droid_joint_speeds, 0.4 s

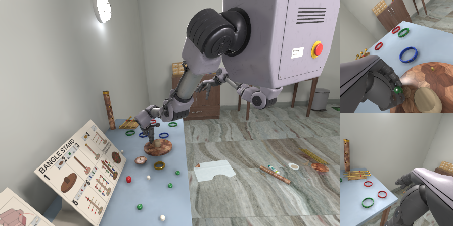R joints 21 3 93 25 -61 4, 639 -201 1012, 24 42 -88, 97 0 26, 96, tips 15 -12 123, 26 105 124, 5 106 125, -16 106 122, -40 102 103. L joints 34 0 42 25 -46 -43, 625 213 792, 0 0 -100, -86 50 0, 14, tips 15 -30 124, 21 -58 125, 5 -60 125, -12 -43 56, -28 -40 51. Torso joints 564. Base. Camera -384 574 1380, 83 -42 -36, -47 -88 -7

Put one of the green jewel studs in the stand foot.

[0.00, 0.00, 0.00, 0.00, 0.00, 0.00, 0.00, 0.000, 0.000, 0.000, 0.000, 0.000, 0.000, 0.000, 0.000, 0.000, 0.000, 0.000, 0.000, 0.000, 0.000, 0.000, 0.01, 0.00, -0.02, 0.01, 0.01, -0.01, 0.81, -0.003, 0.035, 0.007, 0.002, -0.021, 0.006, 0.000, -0.019, 0.006, 0.000, 0.000, 0.000, 0.000, 0.000, 0.000, 0.000, 0.000, 0.000, 0.000]
